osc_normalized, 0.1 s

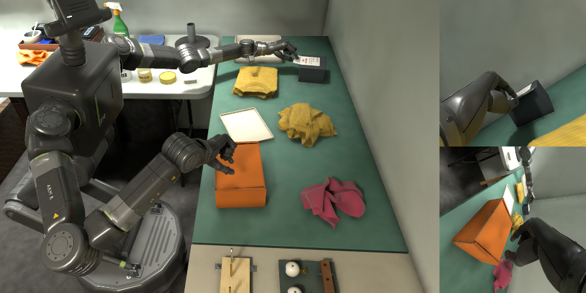R 513 -157 933, 60 13 -79, -15 99 5, 12, tips 15 27 124, 15 66 125, 6 43 74, -10 40 66, -21 39 59. L 708 613 861, 81 -2 -58, -58 1 -81, 0, tips 15 -41 124, 17 -55 126, 7 -43 72, -10 -40 64, -21 -39 57. Base. Camera 606 -821 1609, -13 73 -67, 99 15 -3

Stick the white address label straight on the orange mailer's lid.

[0.000, 0.000, 0.000, 0.000, 0.000, 0.000, 0.74, 0.000, 0.000, 0.000, 0.000, 0.000, 0.000, 0.000, 0.000, 0.000, 0.000, 0.000, 0.000, 0.000, 0.000, 0.000, 0.000, 0.001, 0.043, 0.000, 0.000, 0.000, 0.99, 0.000, 0.000, 0.000, 0.000, 0.000, 0.000, 0.000, 0.000, -0.006, 0.000, 0.000, -0.008, 0.003, 0.000, -0.015, 0.000, 0.000, 0.000]
